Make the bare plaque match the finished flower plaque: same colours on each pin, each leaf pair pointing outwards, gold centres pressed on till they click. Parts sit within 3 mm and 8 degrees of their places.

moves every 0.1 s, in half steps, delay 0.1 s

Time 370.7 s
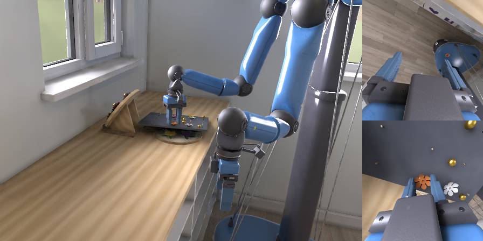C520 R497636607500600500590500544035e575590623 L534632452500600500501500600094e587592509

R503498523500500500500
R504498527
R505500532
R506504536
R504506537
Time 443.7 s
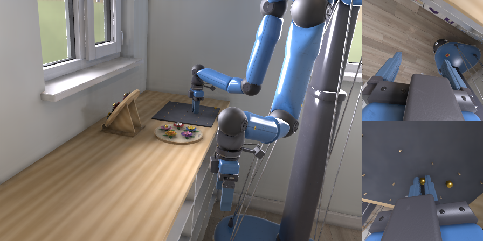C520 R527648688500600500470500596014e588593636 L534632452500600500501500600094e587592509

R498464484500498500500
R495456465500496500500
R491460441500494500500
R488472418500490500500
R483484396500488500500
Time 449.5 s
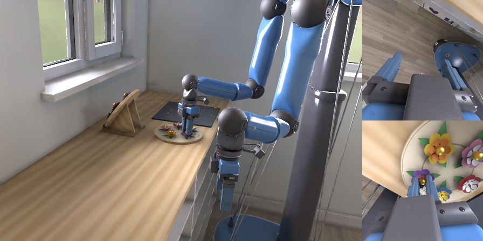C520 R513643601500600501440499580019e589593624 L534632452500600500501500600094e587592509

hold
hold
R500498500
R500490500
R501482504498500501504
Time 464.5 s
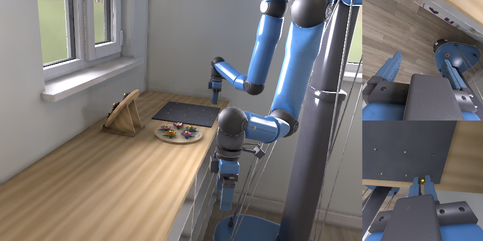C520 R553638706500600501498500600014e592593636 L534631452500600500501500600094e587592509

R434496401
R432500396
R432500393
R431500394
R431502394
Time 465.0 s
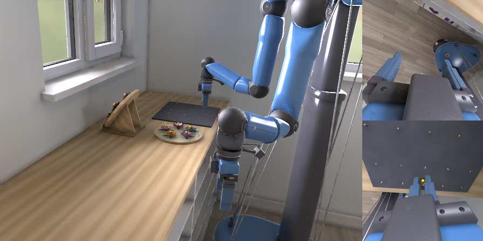C520 R535637678501600501498499600014e596594629 L534632452500600500501500600094e587592509

R431502394
R431500394
R429500395
R429500395
R434500401
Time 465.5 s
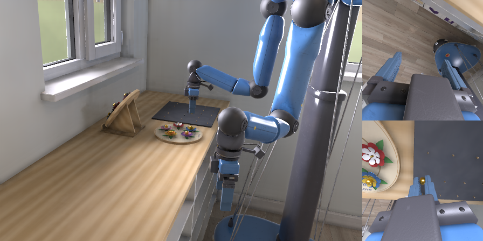C520 R516637649501600501498499600014e591593629 L534632452500600500501500600094e587592509

R442500411
R455500431
R466500451
R479500471
R490500487
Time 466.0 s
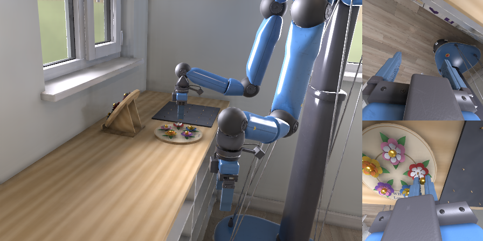C520 R504637630501600500498500600014e582592628 L534632452500600500501500600094e587592509

hold
R500498500
hold
hold
hold
R500508500
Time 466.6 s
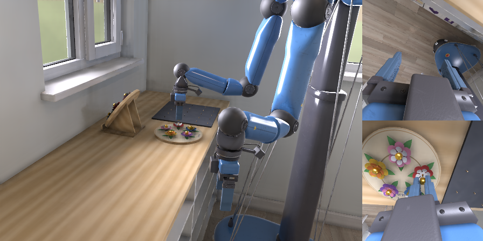C520 R503637629500600500498500600014e582592628 L534632452500600500501500600094e587592509

R500516500
R500518500
R500516500
R500514500
R501510502
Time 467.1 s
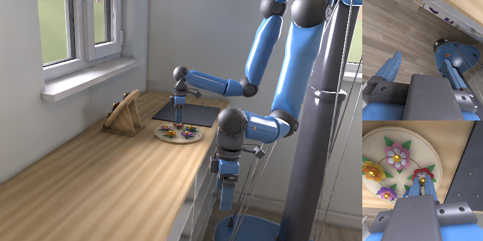C520 R503642629500600500498500600014e582592628 L534632452500600500501500600094e587592509

R501508502
R500508500
R500508500
hold
hold
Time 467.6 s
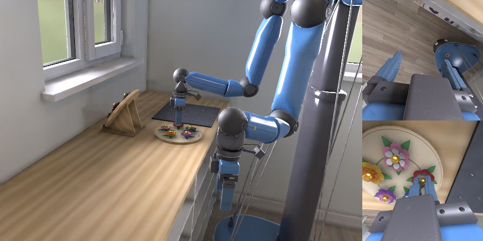C520 R503643629500600500498500600014e583592628 L534632452500600500501500600094e587592509

hold
R500506500
R500512500
R500518500
R500522500
hold
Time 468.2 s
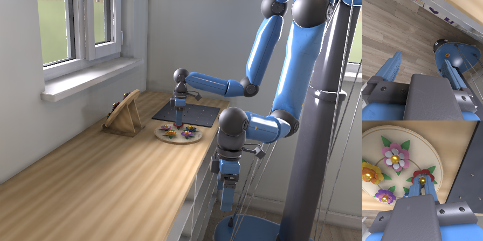C520 R503643629500600500498500600014e582592628 L534631452500600500501500600094e587592509

hold
R500512500
R500504500
R500498500
R500494500
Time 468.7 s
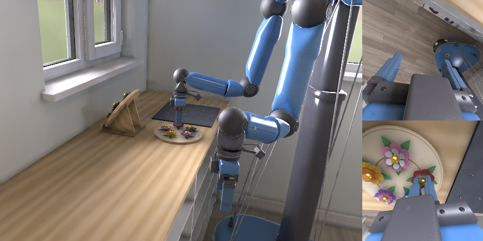C520 R503643629500600500498500600014e583592628 L534632452500600500501500600094e587592509

hold
hold
hold
hold
hold
R500500500
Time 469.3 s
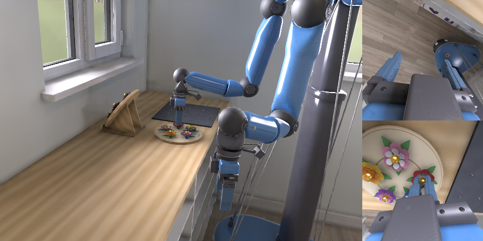C520 R503643629500600500498500600014e583592628 L534631452500600500501500600094e587592509

R500502500500500500510
R502502499500500500505
hold
hold
hold
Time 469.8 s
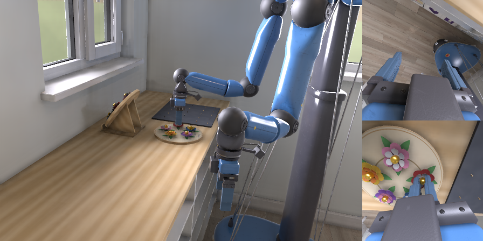C520 R503643629500600500498500600024e583592628 L534631452500600500501500600094e587592509

R501500502
hold
hold
R500500500
hold
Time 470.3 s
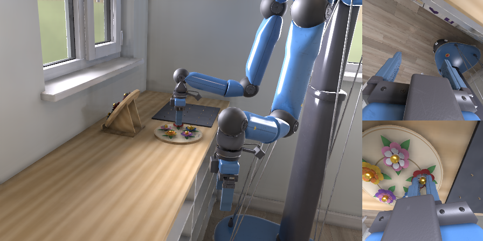C520 R503643629500600500498500600019e583592628 L534632452500600500501500600094e587592509

hold
R500492500
R500484500500500500540
R500470500498500501540
R500458500500500503540
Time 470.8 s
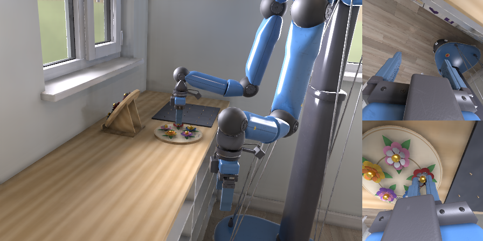C520 R503640629500600500498500600020e583592628 L534632452500600500501500600094e587592509

R503448500501500507540
R507440499500500513540
R510438500499500518540
R508438501502500522536
R510444500502500522500
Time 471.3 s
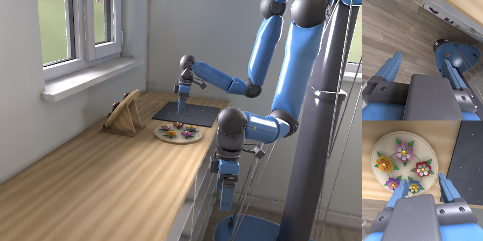C520 R505624629486599500498499600086e588593628 L534632452500600500501500600094e587592509

R507452499501500520500
R506466501500500516500
R503480500499500508500
R502492499500500503500
R500498500
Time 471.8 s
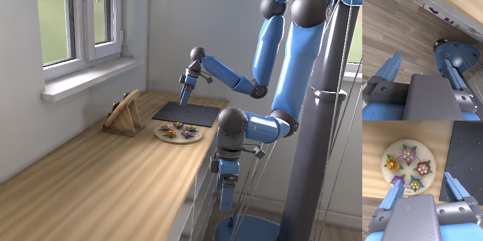C520 R506615629474597500498499600094e593593627 L534632452500600500501500600094e587592509

hold
hold
hold
hold
hold
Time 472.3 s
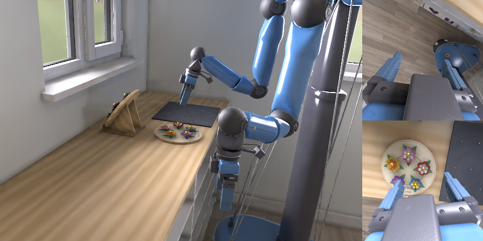C520 R506616629474597500498499600094e593593627 L534632452500600500501500600094e587592509

hold
hold
hold
hold
hold
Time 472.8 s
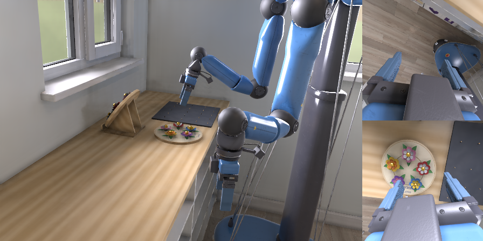C520 R506616629475597500498499600094e593593627 L534632452500600500501500600094e587592509

done
